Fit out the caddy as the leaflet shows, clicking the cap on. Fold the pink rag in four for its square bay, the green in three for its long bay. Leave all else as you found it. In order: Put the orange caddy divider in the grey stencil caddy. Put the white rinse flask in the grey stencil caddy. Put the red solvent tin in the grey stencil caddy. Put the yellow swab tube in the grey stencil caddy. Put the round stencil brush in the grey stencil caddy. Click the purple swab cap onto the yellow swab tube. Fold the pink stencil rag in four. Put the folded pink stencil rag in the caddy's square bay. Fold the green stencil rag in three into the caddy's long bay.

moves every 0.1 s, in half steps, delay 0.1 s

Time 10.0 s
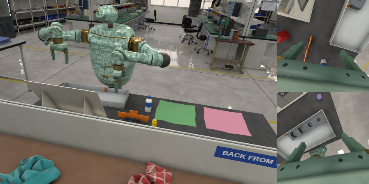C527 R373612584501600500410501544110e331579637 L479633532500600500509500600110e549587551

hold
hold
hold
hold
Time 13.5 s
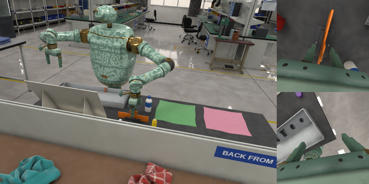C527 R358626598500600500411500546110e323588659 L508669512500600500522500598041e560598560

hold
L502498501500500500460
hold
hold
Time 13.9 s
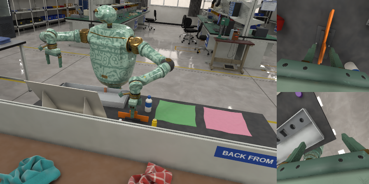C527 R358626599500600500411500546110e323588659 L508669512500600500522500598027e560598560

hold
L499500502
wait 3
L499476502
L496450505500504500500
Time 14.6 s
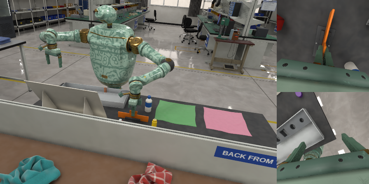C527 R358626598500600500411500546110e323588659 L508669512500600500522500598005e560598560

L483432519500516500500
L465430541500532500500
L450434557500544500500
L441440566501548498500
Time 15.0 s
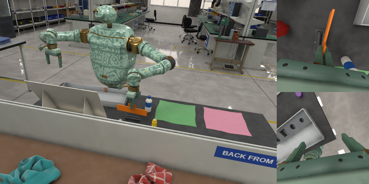C527 R358626598500600500411500546110e323588659 L504657516500600499534501594005e561594560

L434450572503550499500
L431458575502550501500
L428468579502550501500
L427476581500550500500
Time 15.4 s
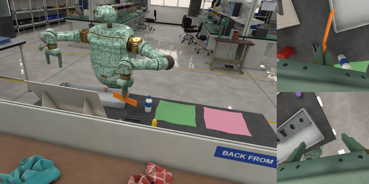C527 R358626598500600500411500546110e323588659 L490646531500600499565500576005e558593557

L427482582501550498500e446502462
L426488584503550499500e438502459
L425496582502550501500
L425502582502550501500
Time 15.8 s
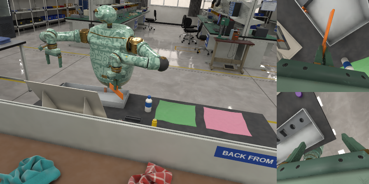C527 R358626598500600500411500546110e323588659 L473642550500600500590500544005e542594547

L427508582500550500500
L429516581500548500500
L437520571501544503500
L445522561501538503500
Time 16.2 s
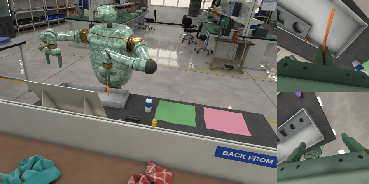C527 R358626598500600500411500546110e323588659 L459644565501600499599499513005e526597542

L454526552502534501500e430536501
L461526544500528500500e440536507
L476516527499516502500
hold
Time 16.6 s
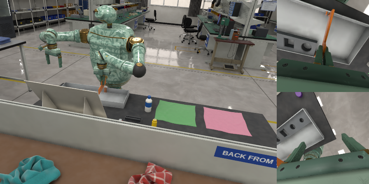C527 R358626598500600500411500546110e323588659 L448649577501600500599499487005e511604542

hold
L503498499500500500500
L500502500
L501512498496500501500
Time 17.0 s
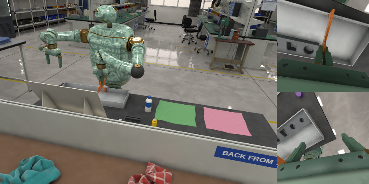C527 R358626598500600500411500546110e324588659 L447650578500600500599500485005e510605542

L501524496491500501500
L503528497489502500500
L503526499491502501500
L500522500
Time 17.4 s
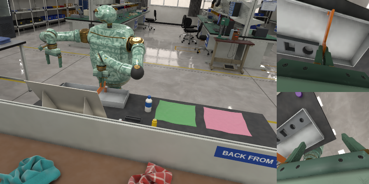C527 R358626598500600500411500546110e323588659 L448654577500600495599500484005e509608543

L499520502
L501514504
L502510507502500501500
L502510505506500500500
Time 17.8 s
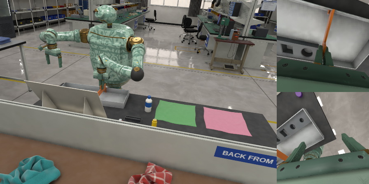C527 R358626598500600500411500546110e323588659 L447659578499600493599500484005e510612545

L502512501509500499500
L501518498509500499500
L501522498507500498500
L501524498
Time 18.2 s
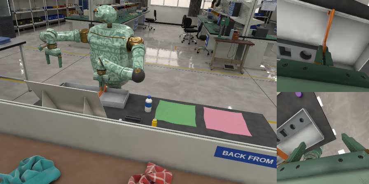C527 R358626598500600500411500546110e323588659 L448662578500600498599500484005e512614546

L500526500
L500528500e508530513
L500526500
L500516500
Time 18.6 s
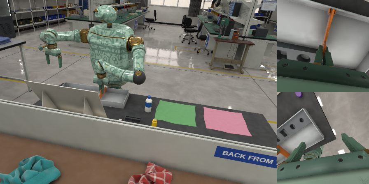C527 R358626598500600500411500546110e323588659 L448668577500600500599500484005e514621549

hold
hold
hold
L502502501500500500521
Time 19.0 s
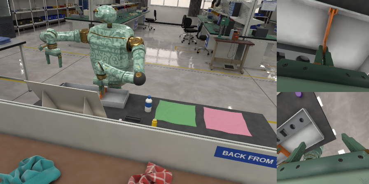C527 R358626599500600500411500546110e323588659 L447669577500600500599500484005e514621549

L502500501
L500498500
L500492500
L500470500
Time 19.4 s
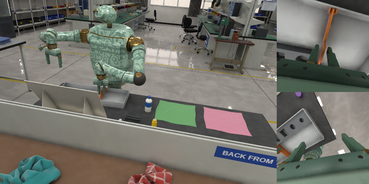C527 R358626599500600500411500546110e323588659 L448669577500600500599500484026e514620549

L501446498500498500504
L508436482500492500500
L520440460500484500509
L536452439500474500500
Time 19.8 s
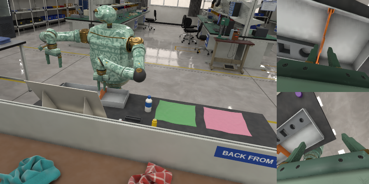C527 R357626599500600500411500546110e323588659 L449658574500600500599500488039e513613545

L550464424500468500509
L559472421500464500500e584470508
L567472424500464500509e585474517
L575474431500464500500
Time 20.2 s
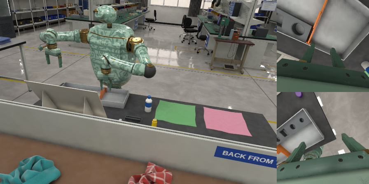C527 R358626598500600500411500546110e323588659 L462650557499600500599501515057e533603546

L581476437500464500509
L586478443501462498500
L589480446501462498509
L592482454498464499500
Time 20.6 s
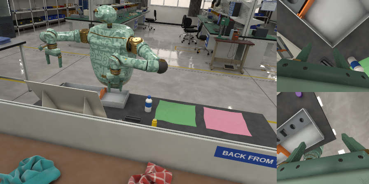C527 R358626598500600500411500546110e323588659 L477645545500600501592500539075e547598551

L596484462498464499505
L600484469501464498500
L602486476501464498500
L605490486500464500500
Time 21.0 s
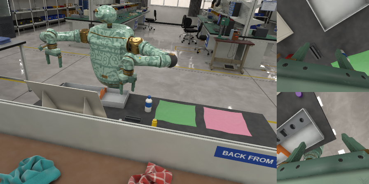C527 R358626599500600500411500546110e323588659 L498642537500600500578500562080e564590562

L606492495500464500500
L606496507500464500500
L602500519500464500500
L587502524501468498500
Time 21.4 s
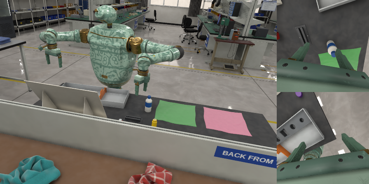C527 R358626598500600500411500546110e323588659 L523641538499600500556500583080e579578584

L567502526501474498500
L538502518500486500500
hold
hold
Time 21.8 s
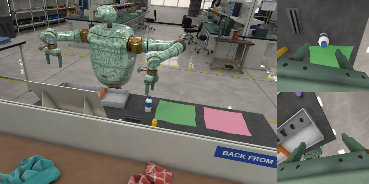C527 R358625599500600500411500546110e323588659 L533642541499600500546500589080e582573593

hold
hold
L502528505
L504560506
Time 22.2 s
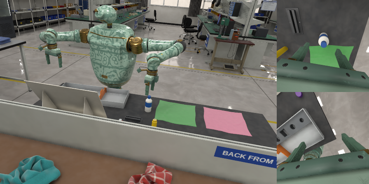C527 R358625599500600500411500546110e323588659 L533642541500600500546500589080e582573593

L503580503
L501582503
L499566502
L500546500
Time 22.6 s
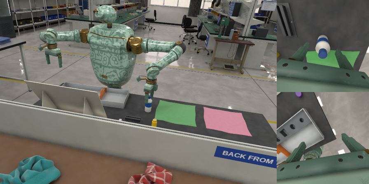C527 R358626598500600500411500546110e323588659 L533659542500600501546500589080e581575589

L500524500
hold
hold
L499498502498500499460
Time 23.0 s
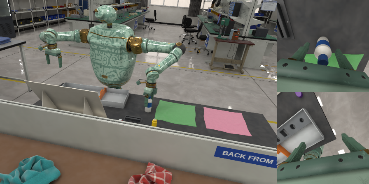C527 R358625598500600500411500546110e323588659 L533663542499600500546500589080e580577587

L499498502500500500460
L502500501500500500460
L502500501501500498490
L500500500501500498490
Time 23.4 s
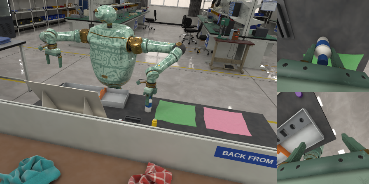C527 R358626599500600500411500546110e323588659 L533663542500600500546500589043e581577587

L500500500500500500490
hold
hold
hold
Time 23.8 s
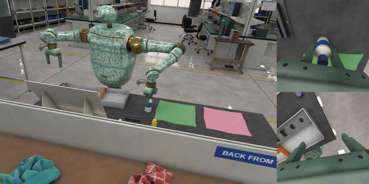C527 R358626599500600500411500546110e323588659 L533663542500600500546500589043e580577587

hold
L497474501e506502513
L493446502500502500500
L470428507500506500500
L444422514500510500500
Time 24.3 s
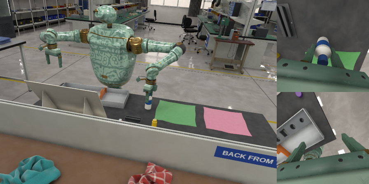C527 R358625598500600500411500546110e323588659 L532656542500600500547500588043e581577589

L421432519500514500500
L406448520502514501500
L397462521502514501500
L394470524500514500500
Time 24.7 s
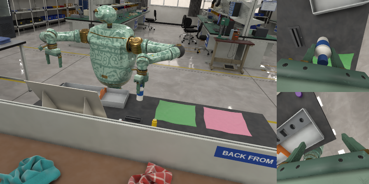C527 R358625599500600500411500546110e323588659 L514643546500600500555500584043e579579583

L394476524500514500500
L392482524502512501500
L391486526502512501500e406536410
L391488526500514500500e400522416
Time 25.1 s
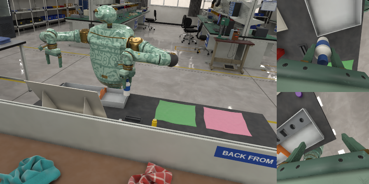C527 R358625598500600500411500546110e323588659 L491638551500600500563500578043e565589564

L392490524499514502500
L392494524499512502500
L392498524500512500500
L392502524500514500500
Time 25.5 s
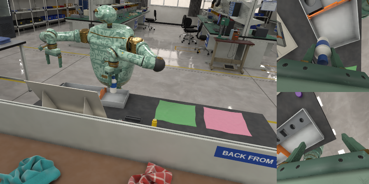C527 R358626598500600500411500546110e324588659 L468637556501600500570500571043e542593547

L391504526499514502500
L394508524501512503500
L404514521501512503500e398522494
L412520520499512502500e410530502
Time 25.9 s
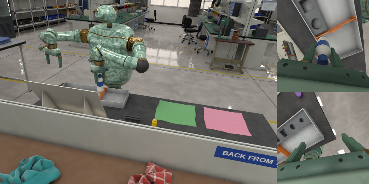C527 R358626599500600500411500546110e323588659 L445638561501600500577499564043e516594540

L429528515499510502500
L447532511501508503500
L472524507
hold
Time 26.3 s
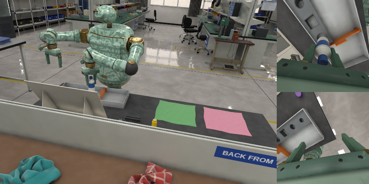C527 R357626599500600500411500546110e323588659 L431644564501600500581499558043e499600541

hold
hold
hold
hold
hold
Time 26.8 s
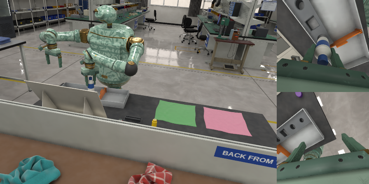C527 R358626598500600500411500546110e323588659 L431645564500600500581500559043e499602542

L503498499
hold
hold
hold
L500518500
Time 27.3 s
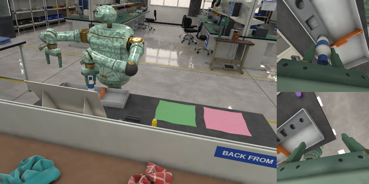C527 R358626598500600500411500546110e323588659 L431645564500600501581500559043e499602542

L501538498
L501540498
L500530500
L501524503
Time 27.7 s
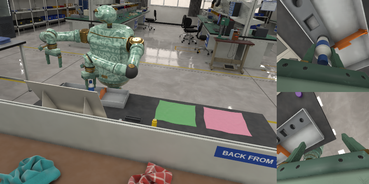C527 R358626598500600500411500546110e323588659 L431652563500600501581499559043e500606543

L501524503
L500532500
L500536500e504536514
L502534501
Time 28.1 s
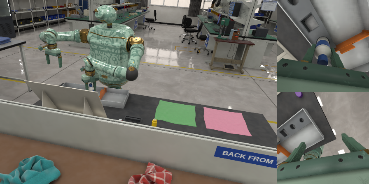C527 R358626598500600500411500546110e323588659 L431660563500600501581499558043e501613546

L502528501
L502514501
L500508500
L500508500
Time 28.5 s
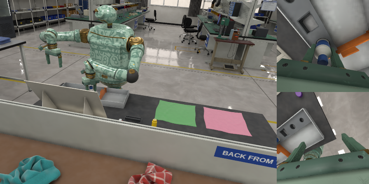C527 R358625599500600500411500546110e323588659 L431662564499600500581500559043e501616547

R500500500
L502508501500500500521
L500506500
L500504500
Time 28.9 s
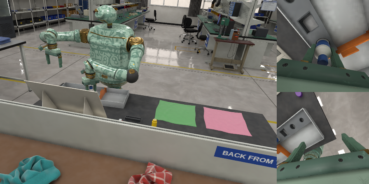C527 R358626599500600500411500546110e323588659 L431663564500600500581500559058e501616547

hold
L501490503
L502466501
L500440500
